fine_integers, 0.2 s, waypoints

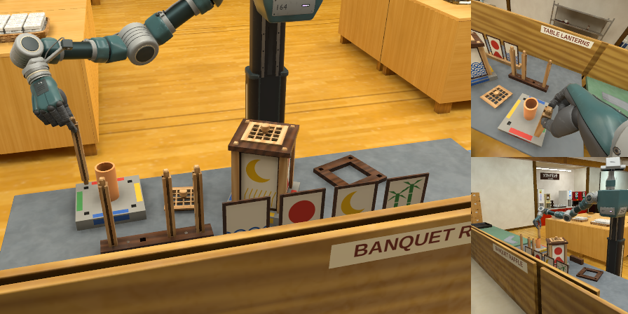R 332 -653 223, 3 39 -92, 100 1 4, 5, tips 16 33 124, 16 61 125, 7 45 62, -10 43 55, -22 42 51. Base. Camera 1522 -503 800, -83 20 -51, 23 97 0
33220,-65305,22263,-19997,-20301,-4424,462,1573,3298,12411,1592,6060,12519,660,4460,6249,-975,4290,5543,-2212,4221,5089,0,0,0

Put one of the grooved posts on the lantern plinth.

33276,-65269,22268,-20037,-20290,-4414,0,1834,5993,11315,2107,3382,11335,655,4410,6315,-984,4309,5516,-2165,4183,5125,3,3,0
